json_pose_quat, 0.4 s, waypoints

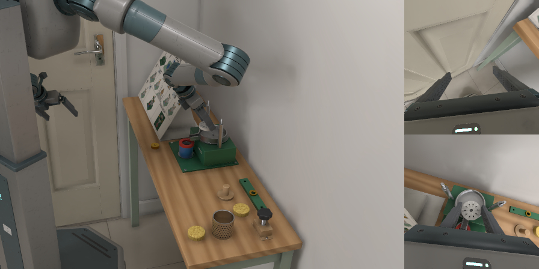R 465 -398 146, 47 -25 -85, -46 -89 0, 58. L 318 284 -12, 58 6 -81, 47 -84 27, 128. Base. Camera -864 -1281 1059, 71 48 -52, 59 -81 5
{"right": {"position": [0.465, -0.398, 0.146], "rotation": [0.068, 0.933, -0.229, 0.268], "gripper": 0.058}, "left": {"position": [0.318, 0.284, -0.012], "rotation": [0.057, 0.912, 0.274, 0.299], "gripper": 0.128}, "base": [0.000, 0.000, 0.000]}

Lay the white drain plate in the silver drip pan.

{"right": {"position": [0.474, -0.400, 0.131], "rotation": [0.064, 0.935, -0.217, 0.274], "gripper": 0.053}, "left": {"position": [0.317, 0.284, -0.012], "rotation": [0.057, 0.912, 0.274, 0.300]}}
